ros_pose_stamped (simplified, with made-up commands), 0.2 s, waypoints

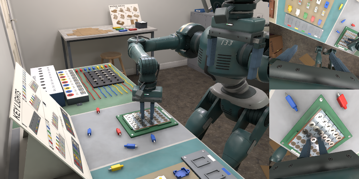R 489 11 26, 0 -1 -100, 76 -65 1, 24. L 456 323 307, 0 0 -100, 0 -100 0, 110. Base. Camera 950 663 501, -48 -77 -41, -84 54 -3
right_pose: {position: {x: 0.4889, y: 0.0108, z: 0.0261}, orientation: {x: 0.909, y: 0.417, z: 0.000, w: 0.005}}
right_gripper: {position: 0.0243}
left_pose: {position: {x: 0.4559, y: 0.3226, z: 0.3073}, orientation: {x: 1.000, y: 0.000, z: 0.000, w: 0.000}}
left_gripper: {position: 0.1100}
base: {forward: 0.0000, left: 0.0000, turn_left: 0.000}

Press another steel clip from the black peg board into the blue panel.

right_pose: {position: {x: 0.4890, y: 0.0108, z: 0.0325}, orientation: {x: 0.909, y: 0.416, z: -0.002, w: 0.003}}
left_pose: {position: {x: 0.4564, y: 0.3224, z: 0.3069}, orientation: {x: 1.000, y: 0.000, z: 0.000, w: 0.000}}
base: {forward: 0.0004, left: 0.0004, turn_left: 0.000}
